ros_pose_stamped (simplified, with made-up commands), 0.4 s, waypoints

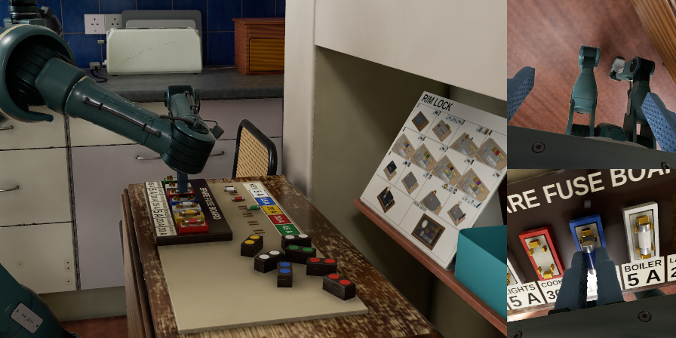R 405 -262 824, 0 0 -100, -66 -75 0, 11. L 311 167 1076, 0 0 -100, 0 -100 0, 110. Base. Camera -701 -1288 1294, 77 57 -27, 60 -80 1
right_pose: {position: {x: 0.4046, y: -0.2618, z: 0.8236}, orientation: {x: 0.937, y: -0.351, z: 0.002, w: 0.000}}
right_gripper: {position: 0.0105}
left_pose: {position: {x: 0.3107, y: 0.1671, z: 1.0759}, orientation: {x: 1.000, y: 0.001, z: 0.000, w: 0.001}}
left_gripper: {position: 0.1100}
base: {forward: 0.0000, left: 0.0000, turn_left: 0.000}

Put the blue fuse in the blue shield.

right_pose: {position: {x: 0.4046, y: -0.2618, z: 0.8156}, orientation: {x: 0.936, y: -0.351, z: 0.001, w: 0.000}}
right_gripper: {position: 0.0078}
base: {forward: 0.0001, left: 0.0000, turn_left: 0.000}
